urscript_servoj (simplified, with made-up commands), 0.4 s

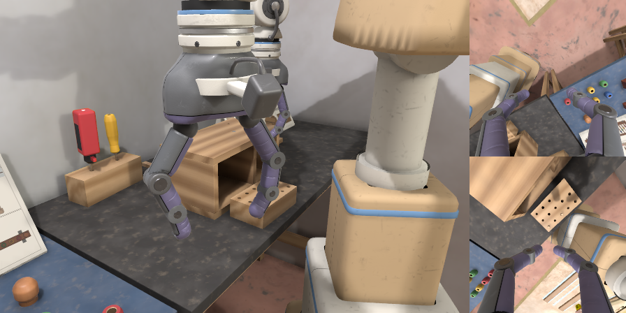R joints 87 -5 -111 109 -72 -10 11, 245 -51 213, 0 0 -100, -98 -19 0, 17, tips 0 -17 146, 0 17 147. L joints 98 59 -114 127 -74 -7 8, 282 353 258, -1 0 -100, 85 52 -1, 62, tips 0 39 146, 0 -39 146. Torso joints 678. Base. Camera 246 653 430, 7 -93 -36, -100 -8 0
right: servoj([1.5138, -0.0807, -1.9296, 1.8947, -1.2480, -0.1691, 0.1972])
right: rq_move(220)
right: set_thumb([0.000, -0.017, 0.146])
right: set_index([0.000, 0.017, 0.147])
left: servoj([1.7136, 1.0340, -1.9906, 2.2185, -1.2972, -0.1148, 0.1348])
left: rq_move(130)
left: set_thumb([0.000, 0.039, 0.146])
left: set_index([0.000, -0.039, 0.146])
set_torso([0.678])
set_base([0.000, 0.000, 0.0000])

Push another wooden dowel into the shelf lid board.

right: servoj([1.4971, -0.0834, -1.9439, 1.8767, -1.2375, -0.1831, 0.1821])
right: set_index([0.000, 0.018, 0.147])
left: servoj([1.7136, 1.0345, -1.9909, 2.2177, -1.2974, -0.1145, 0.1334])
left: set_thumb([0.000, 0.040, 0.146])
left: set_index([0.000, -0.039, 0.147])
set_base([0.000, 0.000, 0.0001])
